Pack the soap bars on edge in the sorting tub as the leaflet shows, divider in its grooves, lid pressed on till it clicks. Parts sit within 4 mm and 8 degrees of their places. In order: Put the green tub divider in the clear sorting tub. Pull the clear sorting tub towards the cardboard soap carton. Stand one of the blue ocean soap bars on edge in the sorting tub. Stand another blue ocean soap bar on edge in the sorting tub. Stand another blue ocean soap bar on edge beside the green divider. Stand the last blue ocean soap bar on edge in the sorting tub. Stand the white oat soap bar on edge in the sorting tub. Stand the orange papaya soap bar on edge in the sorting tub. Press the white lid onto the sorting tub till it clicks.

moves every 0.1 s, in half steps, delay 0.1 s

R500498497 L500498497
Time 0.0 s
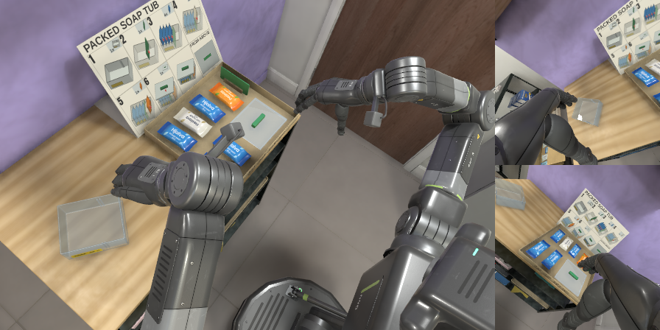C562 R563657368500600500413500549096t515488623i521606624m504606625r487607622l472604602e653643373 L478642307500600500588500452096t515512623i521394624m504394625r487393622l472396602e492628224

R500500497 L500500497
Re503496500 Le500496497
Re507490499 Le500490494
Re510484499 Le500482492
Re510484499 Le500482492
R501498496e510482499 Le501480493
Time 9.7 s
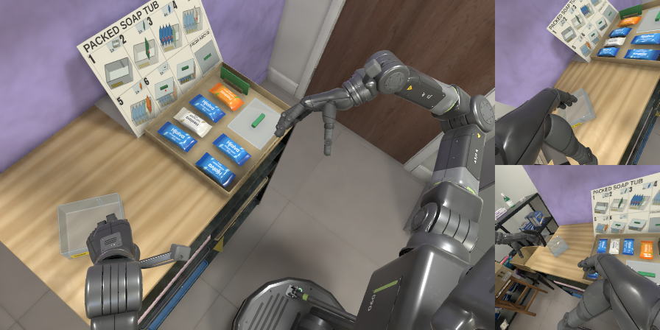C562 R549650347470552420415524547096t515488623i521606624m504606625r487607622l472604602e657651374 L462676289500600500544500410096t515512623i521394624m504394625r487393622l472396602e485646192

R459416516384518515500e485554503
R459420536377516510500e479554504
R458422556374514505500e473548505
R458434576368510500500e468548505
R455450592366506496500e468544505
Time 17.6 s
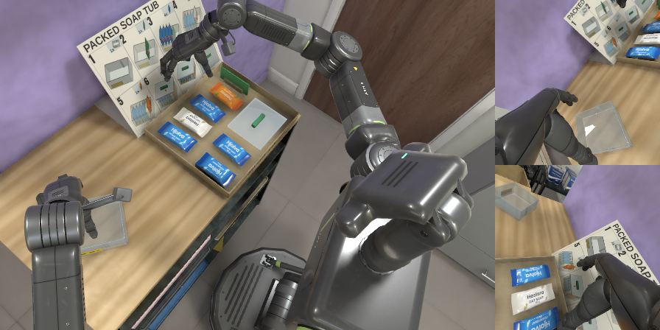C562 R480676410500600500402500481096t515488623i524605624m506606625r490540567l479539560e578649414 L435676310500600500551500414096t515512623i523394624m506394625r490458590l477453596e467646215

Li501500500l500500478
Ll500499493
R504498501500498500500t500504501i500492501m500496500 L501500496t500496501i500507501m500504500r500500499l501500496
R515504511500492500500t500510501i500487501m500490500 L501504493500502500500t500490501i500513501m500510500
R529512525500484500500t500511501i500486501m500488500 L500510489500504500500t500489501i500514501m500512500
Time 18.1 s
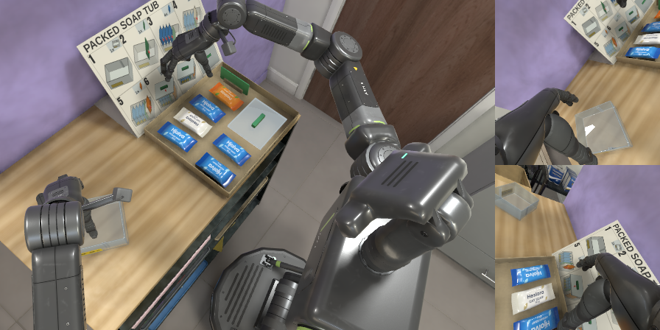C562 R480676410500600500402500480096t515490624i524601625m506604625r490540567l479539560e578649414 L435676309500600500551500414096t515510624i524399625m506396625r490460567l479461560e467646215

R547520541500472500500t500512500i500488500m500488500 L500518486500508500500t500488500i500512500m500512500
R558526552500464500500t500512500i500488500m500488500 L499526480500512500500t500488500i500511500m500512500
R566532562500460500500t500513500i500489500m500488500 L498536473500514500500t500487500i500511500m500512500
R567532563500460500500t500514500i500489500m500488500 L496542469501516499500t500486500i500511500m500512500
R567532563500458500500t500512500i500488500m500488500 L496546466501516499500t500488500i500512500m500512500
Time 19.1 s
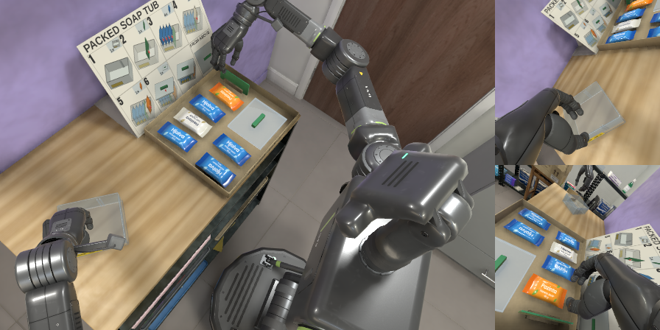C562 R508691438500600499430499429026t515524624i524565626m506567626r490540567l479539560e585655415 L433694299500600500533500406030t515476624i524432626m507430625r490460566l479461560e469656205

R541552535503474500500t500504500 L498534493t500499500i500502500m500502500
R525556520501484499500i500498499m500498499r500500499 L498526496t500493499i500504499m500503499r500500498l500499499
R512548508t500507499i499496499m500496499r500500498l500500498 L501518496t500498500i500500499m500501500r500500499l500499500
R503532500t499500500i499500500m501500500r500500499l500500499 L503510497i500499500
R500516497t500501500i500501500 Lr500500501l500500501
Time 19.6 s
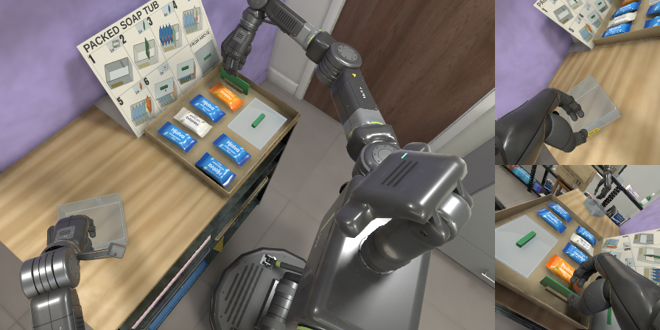C562 R515703445500600499442499418015t515531624i524561625m506562625r490540565l479539559e581658415 L433701298500600500531500405022t515472624i524435625m506434625r490460565l479461559e470660204

Rt500499500r500500501l500500501
hold
hold
R500504497 L500504497
R500514497 L500510497
R500528497500502500500 L500522497e500502500
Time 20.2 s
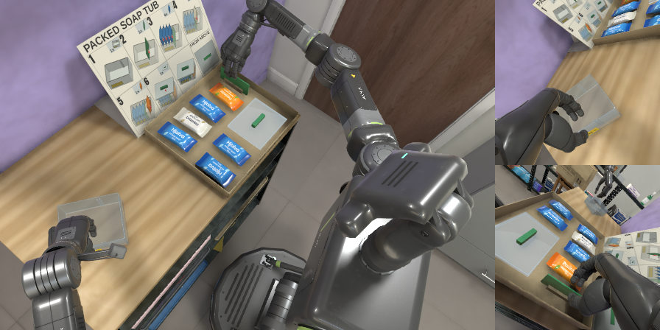C562 R515705445500600500442500418017t515531624i524563625m507564625r490540566l479539560e581659415 L433702298500600500531500405024t515473624i524434625m506434625r490460566l479461560e470660204

R497534497t500502500i500498500m500497500 L500530497
R499534499501502499500t500504500i500496500m500495500 L498536496
R499524499503502500500 L501536496499500499500t500497500i500503500m500503500
Rt500504500i500496500m500495500 L501528496t500495500i500505500m500505500
Rt500503500i500496500m500495500 L503518497t500495500i500505500m500505500
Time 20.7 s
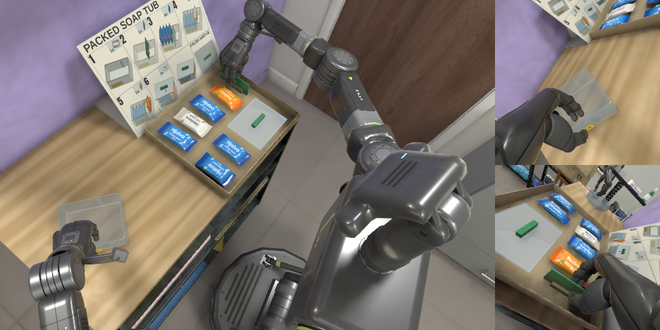C562 R515713445500600500441501419010t515534624i524559625m507559625r490540566l479539560e581662414 L433710298500600499531499405022t515472624i524435626m506435625r490460566l479461560e470662204

Rt500503500i500496500m500495500 L500508497t500495500i500506500m500505500
Rt500503500i500496500m500495500 Lt500496500i500506500m500505500
Rt500503500i500496500m500495500 Lt500496500i500506500m500505500
Rt500504500i500496500m499499499 L501498499t500496500i500506500m500506500
R503492497t500502499i499499499m499497498 Lt500495500i500506500m500506500
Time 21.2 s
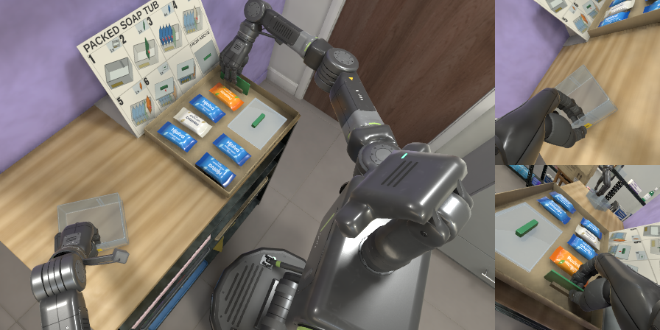C562 R515713445500600501441501419001t515538624i524554625m507553626r490540566l479539560e581662414 L433712298500600499531499405007t515465624i524444626m506443626r490460566l479461560e470663204

R503482497t501509497i499497498m499495497r500501498l500500498 Lt500495500i500505500m500506500
R501468499t501515494i498494497m499492496r500500497l501500497 Lt500495500
R500456497t502516494m499492496 Lt500495498i499504498m500502498
R501446496i498494498m499491496r500500497l501501497 L501492496t501489495i498506497m499505496r500500497l500500498
R501436496i498493497m500492496r500500497 L501484496t502483493i497509496m499508495l501500497
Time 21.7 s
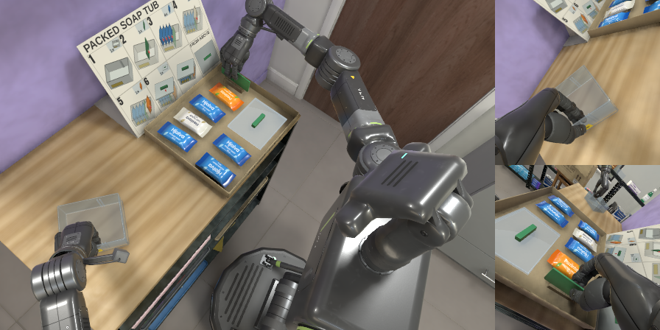C562 R515707445500600501441501419000t515540624i523553625m506553625r490540563l479539557e582661414 L433712298500600499531499405000t515462625i524448626m507447626r490460566l479461560e470663204

R501428496t501514494l500500498e494468503 L501472499t502482493
R500426497r500500497l500500498 L501466499t502483494r500500497l501499497
R500438497 L501468499r500500497
R500458497t501514495r500501497l500501498 L501476496t502484494l500500498
R500476497 L500486497r500500497l500500498
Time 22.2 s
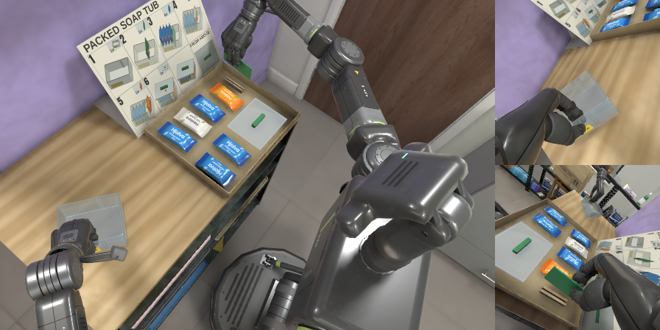C562 R515692445500600501441501419000t515540623i523553625m507552625r490540559l479540554e581654415 L433706298500600499531499405000t515460624i523448626m507448625r490460561l479460555e470661204

Rr500501498l500501498
L501496499
R503498497 Lr500499498l500499498
Rm499493497r499501499l500501499
L507498501503498500500t502479491i497512495m499511494l500499498
L520498508503494500500t503477490i497513494m498512493r499499498
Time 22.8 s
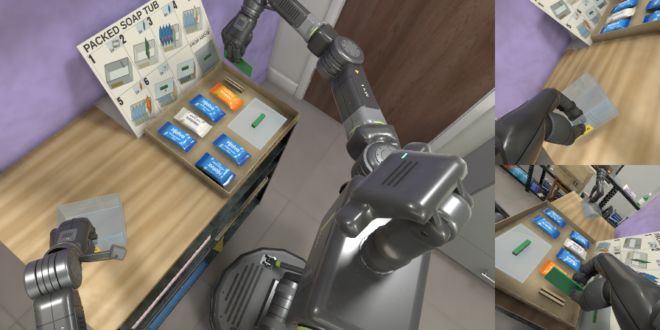C562 R515690445500600501441501419000t515539624i523553625m507552625r490541557l478541552e581653415 L433705298500600499531499405000t515460624i523447626m507447625r491459558l479459552e470661204

Rt500515494r500502499 L543498518500486500500t503476489i497514494l500499499
L568498530499480501500t503477490m498513493r499499499
L586498540500474500500
L593498544500472500500
L596498546500470500500t503476489m504510494r500499499
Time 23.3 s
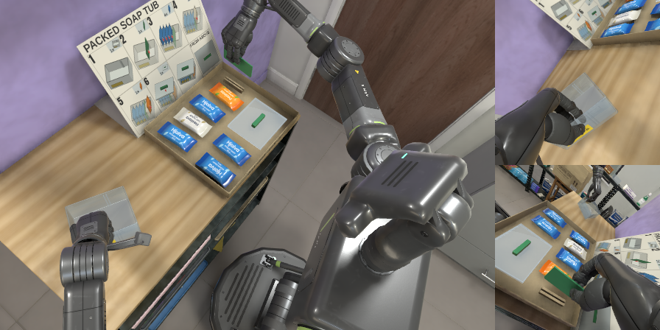C562 R515690445500600501441501419000t515540623i523553625m506552625r490543556l478542551e581653415 L444705304500600500542500409000t514460624i523448626m501449625r490458556l478458551e470661205

L595498545500468500500e485498554
L596498546500468500500
L595496545500468500500
L595498545500470500500
L595498545500470500500
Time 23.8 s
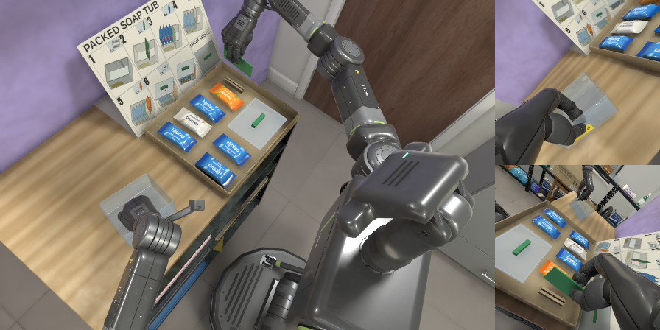C562 R515690445500600501441501419000t515540623i523553625m506552625r490543556l478542551e581653415 L467705315500600500564500423000t516460624i523447626m508448625r490457556l478458551e466661218

L590502541500472500500
L580510537500474500500
L559520525500480500500e507512578
L534528513
L513528504500496500500
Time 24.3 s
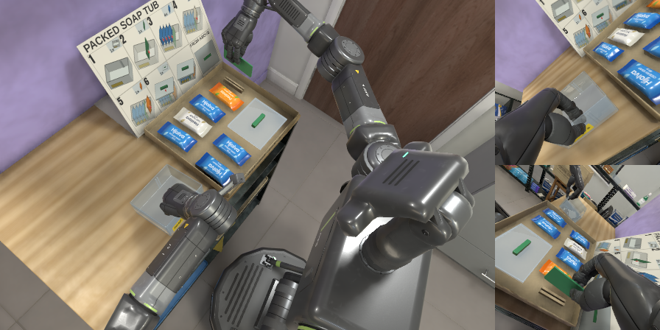C562 R515691445500600501441501419000t515540623i523553625m506552625r490543556l478542551e581653415 L486707325501600500579499439000t516460624i523447626m509449625r490457556l478458551e466665240

Rt500514495i499494498 L504522498
L501514499t500488495i499507497m498505497
L501508499t500499500i500499500m500500501
Lt500501500m500499500
L501496499i500498500m501498500
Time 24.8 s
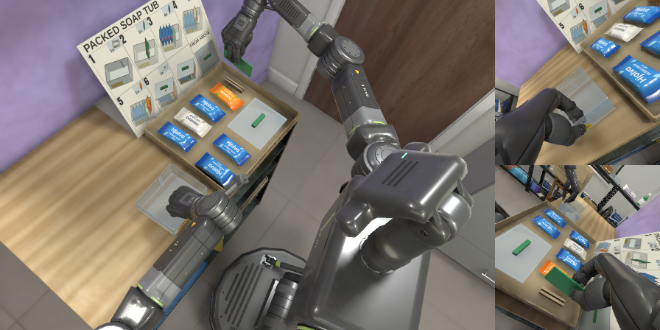C562 R515690445500600501441501419000t515540624i523554625m506552625r490543556l478542551e581654415 L488712326501600500580499440000t516462624i524447626m508449625r490457556l478458551e467667242

L501494499t500501499i500497500m501497499
L500490497t500502500i500497500m501497500
L500482497t500509500i501491500m500490500r500501504l501502502
L501470496t499513500i501489499m499486500r500501503l500501503
L500454497i501488500m499487500r500502507l501502506
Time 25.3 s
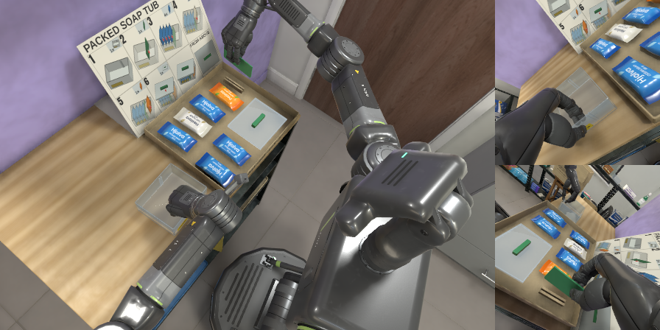C562 R515691445500600501441501419000t515540624i523554625m506552625r490543556l478542551e581654415 L488711326501600500580499440008t516465624i524443626m509444625r490458556l478458551e467667243

L496438496501504501500t499506500i499492500m498492501r500501504l500501504
L488440492500514500500
L478456485500526500500r500500502l500500502
L470476480500536500500i500499500r500500502e494480439
Rt499514495m499492496 L465488479500540500500m499500500r500500502
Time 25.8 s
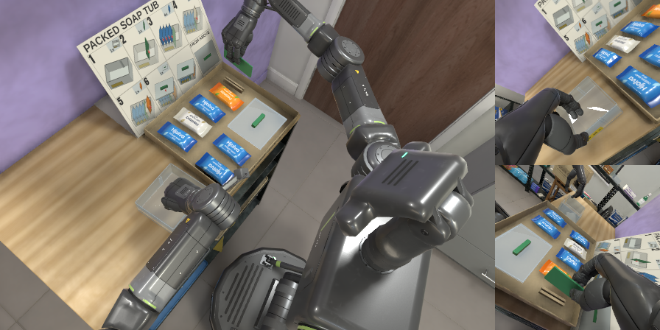C562 R515691445500600501441501419000t515540624i523554625m506552625r490543556l478542551e581654415 L486699325501600500575499434031t515476624i523431626m507430626r490459562l478460557e465661239

L463494479500542500500r500500502l500500501
L463496479501542499500r500500502
L463498479501542499500
L463496479501544499500l501500501
L463496479500544500500
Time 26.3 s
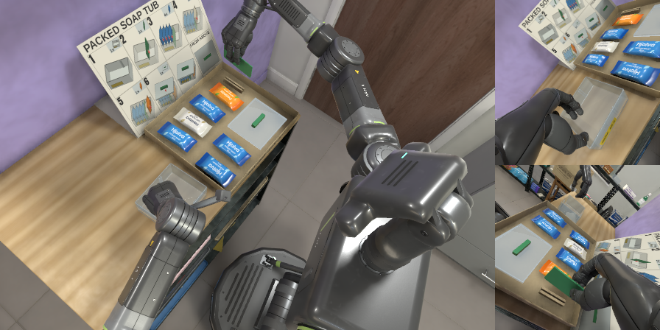C562 R515690445500600501441501419000t515540624i523554625m506552625r490543556l478542551e581654415 L477698321500600500548499413031t515476624i524430626m506430626r490459566l478460559e465659223

L464496477501544501500
L464496477501544501500l500501500
L463496479501544499500
L463496479501544499500
L463498479500544500500
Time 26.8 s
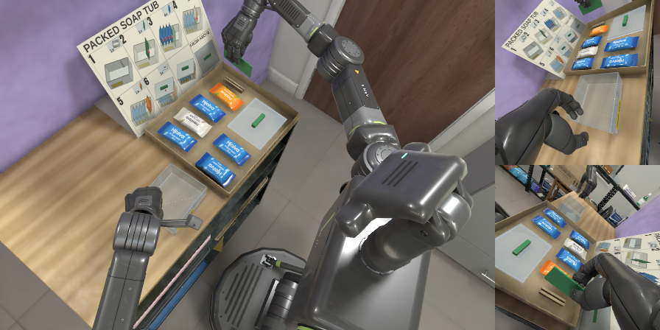C562 R515690445500600501441501419000t515540624i523554625m506552625r490543556l478542551e581654415 L468697316500600500514500401031t515476624i524430626m506430626r490459566l479461559e467660214

L461496477501544501500
L463496479500544500500e500500503
L464496477500544500500
L463496479500542500500
L468496481500536500500
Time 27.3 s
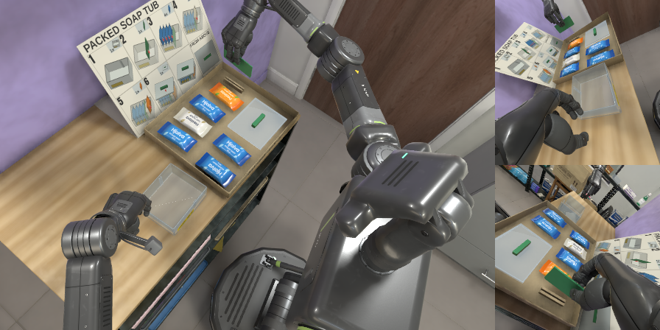C562 R515690445500600501441501419000t515540624i523554625m506552625r490543556l478542551e581653415 L459697311500600500478500402031t515476624i524430626m506430626r490459566l478461559e467661213

L478498485500528500500
L487496491501520501500
hold
hold
hold
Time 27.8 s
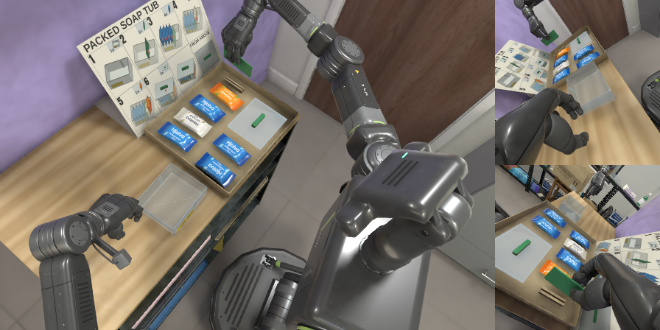C562 R515691445500600501441501419000t515540624i523554625m506552625r490543556l478542551e581653415 L454697308500600500458500409031t515476624i524430626m506430626r490459566l478461559e467662216

R495496482497500500500
R487496461494498503500
R478496430489498506500t498514495
R471496408486496509500
R468494394483496509500
